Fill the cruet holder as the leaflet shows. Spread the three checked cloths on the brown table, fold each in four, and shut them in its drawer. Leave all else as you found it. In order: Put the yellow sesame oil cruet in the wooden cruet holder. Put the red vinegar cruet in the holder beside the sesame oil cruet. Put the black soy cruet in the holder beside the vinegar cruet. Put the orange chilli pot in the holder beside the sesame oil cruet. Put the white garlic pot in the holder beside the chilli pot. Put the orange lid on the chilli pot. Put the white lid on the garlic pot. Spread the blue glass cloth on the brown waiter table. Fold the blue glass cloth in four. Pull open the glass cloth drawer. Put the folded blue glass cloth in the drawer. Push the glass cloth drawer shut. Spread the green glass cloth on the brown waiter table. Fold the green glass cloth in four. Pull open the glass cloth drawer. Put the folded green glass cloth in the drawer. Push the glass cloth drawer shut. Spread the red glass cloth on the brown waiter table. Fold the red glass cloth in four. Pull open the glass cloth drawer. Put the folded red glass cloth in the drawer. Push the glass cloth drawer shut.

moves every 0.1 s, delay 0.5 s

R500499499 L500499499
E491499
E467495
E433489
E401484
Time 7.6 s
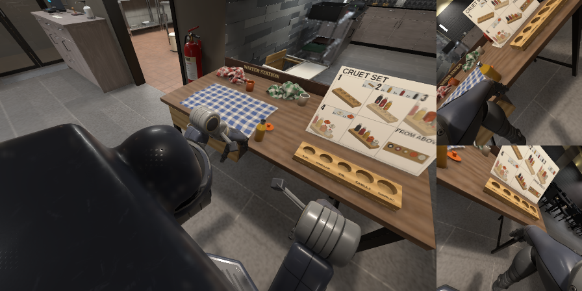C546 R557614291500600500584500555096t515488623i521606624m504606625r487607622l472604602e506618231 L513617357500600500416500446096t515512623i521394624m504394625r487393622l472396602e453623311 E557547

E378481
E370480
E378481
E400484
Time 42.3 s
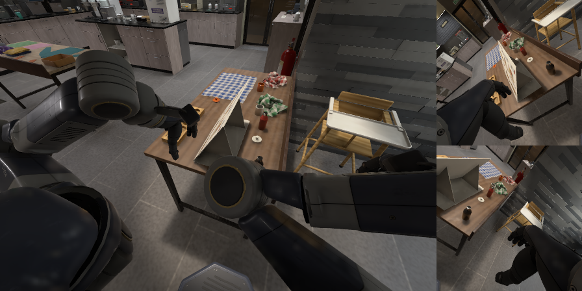C545 R574573294500600500535500594075t515502625i521591625m504592625r488593622l472593608e505556289 L473573332500600500465500406075t515498625i524408626m506409625r490459566l478461559e393555313 E520546

hold
hold
L500499498
hold
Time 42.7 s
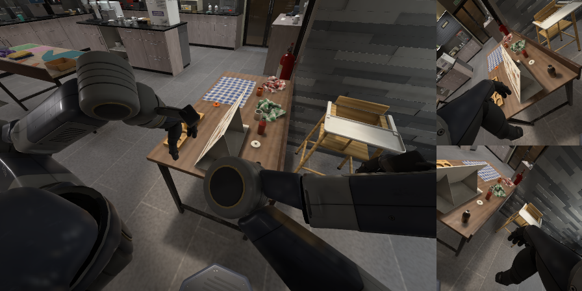C545 R574573294500600500535500594075t515502625i521591625m504592625r488593622l472593608e505556289 L473573332500600500465500406075t515498625i524408626m506409625r490459566l478461559e392555313 E520546

hold
R501502499e497500499 L507502498e501490500
R502506499e494497495 L514507498500501500500e502483501
R503511500e491494493 L523512497500502500500e510486511
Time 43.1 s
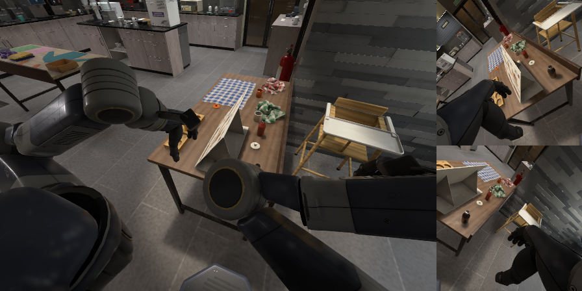C545 R574574294500600500535500594075t515502625i521591625m504592625r488593622l472593608e504556288 L473575332500600500465500407075t515498625i524408626m506409625r490459566l478461559e392555312 E520546

R504515500e490493492 L531516497500503500500e521490522
R505518501e491493492 L537520497500504500500e529493528
R506520501e495499496 L540523497501504500500e535495530
R505520501 L541523497501503499500e538497529
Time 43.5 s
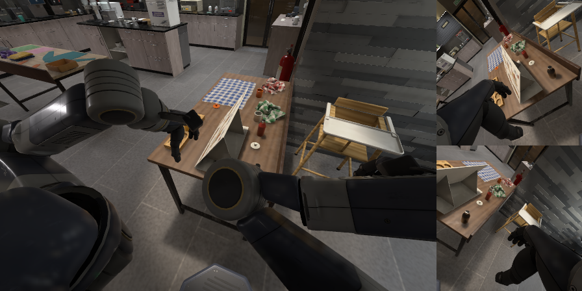C545 R574575294500600500535500594075t515502625i521591625m504592625r488593622l472593608e504556288 L475576331500600500464500407075t515498625i524408626m506409625r490459566l478461559e392554312 E520546

R505520501 L542523497501503499500e540498527
R505520501 L541523497500504500500
R506520500 L540523498500504500500e543512521
R506520500 L538524502501504499500e536520517
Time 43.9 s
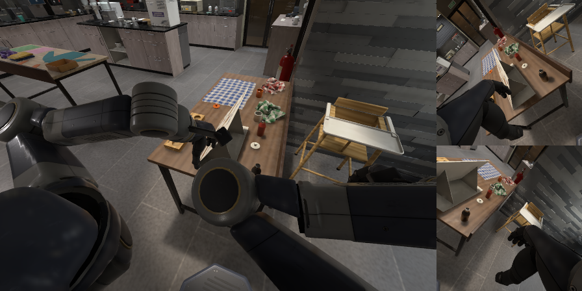C545 R575582295500600500535500594075t515502625i521591625m504592625r488593622l472593608e500553285 L488584331499600499460499408075t515498625i524408626m506409625r490459566l478461559e401548321 E520546

R505520501 L535524508501504499500e531516511
R504520501 L532524515500503500500
R505520501 L529524520500503500500
R505520501 L526524526500503499500
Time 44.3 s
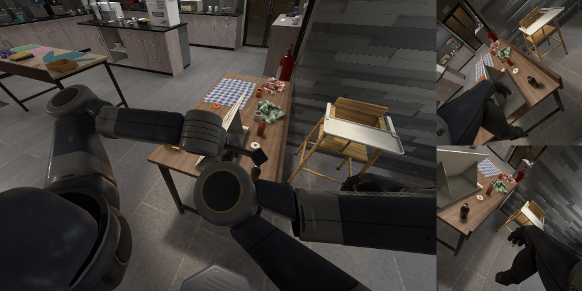C545 R577592296500600500535500594075t515502625i521591625m504592625r488593622l472593608e500557285 L506595330499600500455499411075t515498625i524408626m506409625r490459566l478461559e419548333 E520546

R505520501e501507501 L524524530501503499500e512514502
R504520501e503516500 L524524532501503500500e513512502
R504519501e504520500 L523523531500503500500e514513500
R504518501 L520520528500503499500e511512501
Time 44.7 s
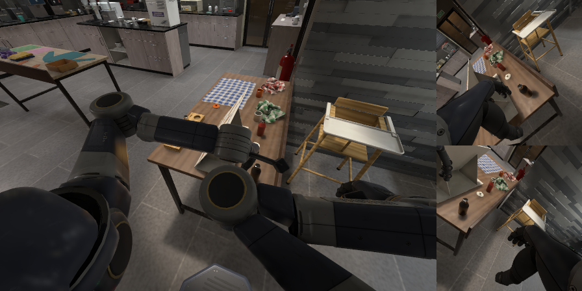C545 R579601297500600500535500594075t515502625i521591625m504592625r488593622l472593608e501561286 L522606335499600500450499413075t515498625i524408626m506409625r490459566l478461559e433554338 E520546

R504514501 L517517524501503499500
R503509500 L511511517
R501506499 L506507510
R500503499 L503503504
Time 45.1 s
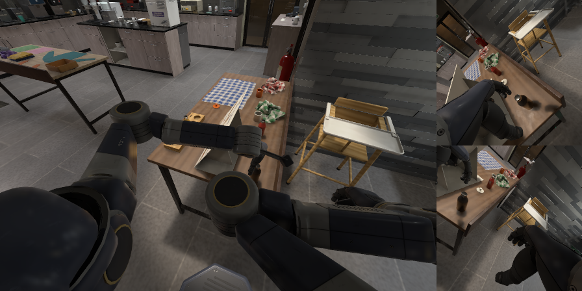C545 R582610297500600500535500594075t515502625i521591625m504592625r488593622l472593608e502567286 L533617348499600500446499416075t515498625i524408626m506409625r490459566l478461559e440561339 E520546

R500500499
hold
hold
hold
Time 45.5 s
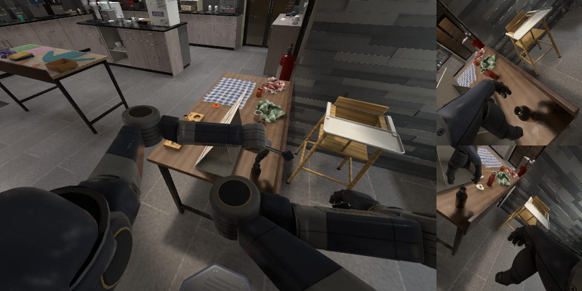C545 R583615298500600500535500594075t515502625i521591625m504592625r488593622l472593608e503571286 L539623356499600500443500418075t515498625i524408626m506409625r490459566l478461559e445564339 E520546

hold
hold
R500499498
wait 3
L500507499
L501516499500501500500
L501525499e502512498
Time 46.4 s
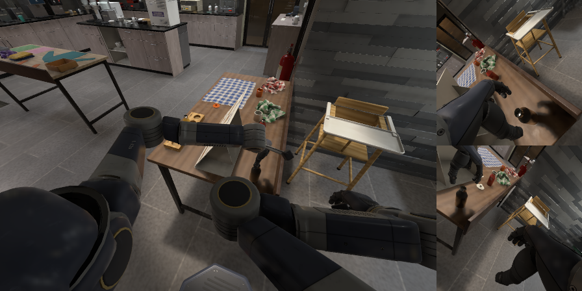C545 R583616298500600500535500594075t515502625i521591625m504592625r488593622l472593608e503572286 L540624358500600500443500418075t515498625i524408626m506409625r490459566l478461559e446565340 E520546

L501532499e503515497
L500535499e504519496
L500534499e503518496
L500525499
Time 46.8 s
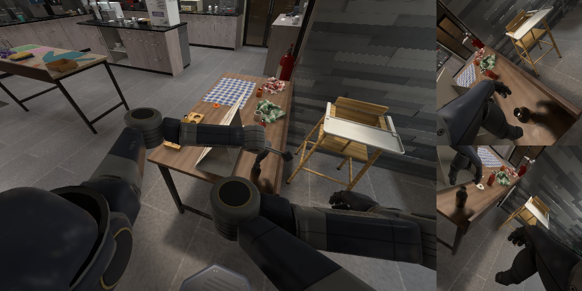C545 R583615298500600500535500594075t515502625i521591625m504592625r488593622l472593608e503572286 L540626358500600500443500418075t515498625i524408626m506409625r490459566l478461559e446566340 E520546

L500516498
L500507499500500500500
hold
hold
